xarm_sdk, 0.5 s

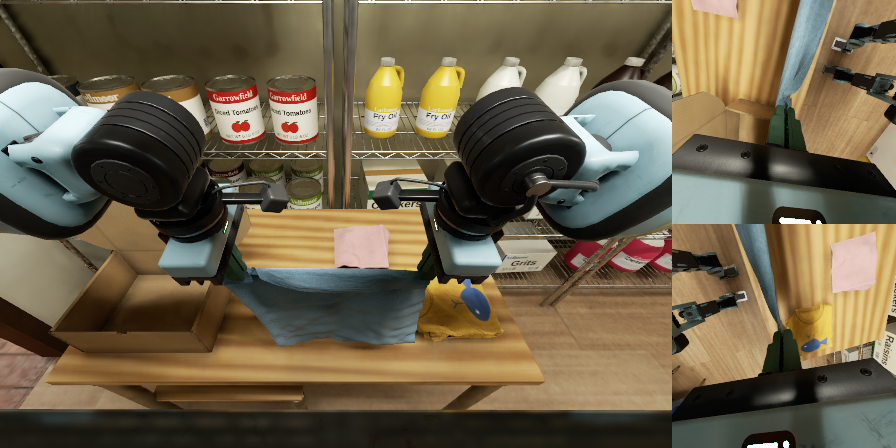R 328 -131 1133, 15 4 -99, 99 0 15, 2. L 328 144 1131, 16 -3 -99, -99 1 -16, 2. Base. Head 0 44. Camera 105 0 1439, 72 0 -69, 0 -100 0
right.set_servo_cartesian([327.7, -130.8, 1132.8, 171.3, -2.1, 90.1])
right.set_gripper_position(16)
left.set_servo_cartesian([328.0, 144.1, 1130.6, -170.8, -1.7, -90.7])
left.set_gripper_position(17)
base.move(0.0, 0.0, 0.0)
head.move(0.1, 44.0)

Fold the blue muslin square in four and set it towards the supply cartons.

right.set_servo_cartesian([265.4, -131.2, 1130.4, 179.8, -2.1, 89.9])
right.set_gripper_position(0)
left.set_servo_cartesian([265.5, 144.1, 1128.2, -179.5, -2.0, -90.3])
left.set_gripper_position(28)
head.move(0.1, 43.9)
